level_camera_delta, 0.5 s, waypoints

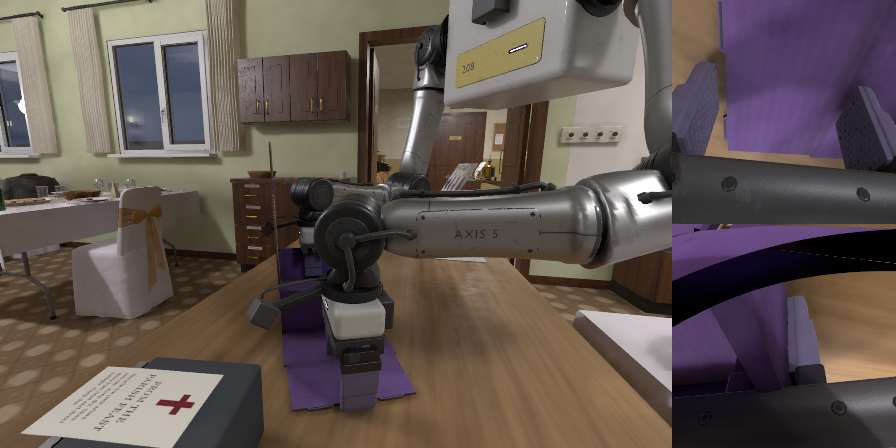R -54 236 696, -1 100 0, -19 0 98, 9. L 15 242 346, -2 100 6, -19 -6 98, 83. Base. Camera 262, 0 18 98, 100 0 0

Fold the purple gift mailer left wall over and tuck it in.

R503515503500500500498 L501514503497500499485 B500500500
